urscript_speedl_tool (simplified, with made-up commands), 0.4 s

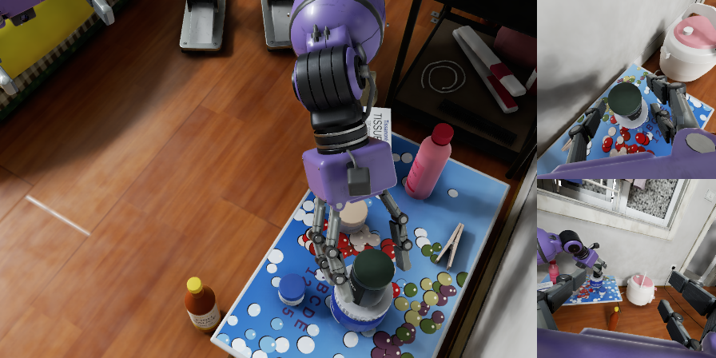R -251 466 462, 64 11 -76, -76 -1 -65, 128. L 123 662 262, 23 70 -67, -94 -1 -33, 79. Camera 964, -1 86 51, 100 1 0

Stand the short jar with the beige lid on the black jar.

right: speedl(in_tool([0.000, 0.000, 0.000, 0.00, 0.00, 0.00]), a=5)
right: rq_move(0)
left: speedl(in_tool([-0.089, -0.016, -0.111, -0.04, -0.09, 0.05]), a=5)
left: rq_move(97)
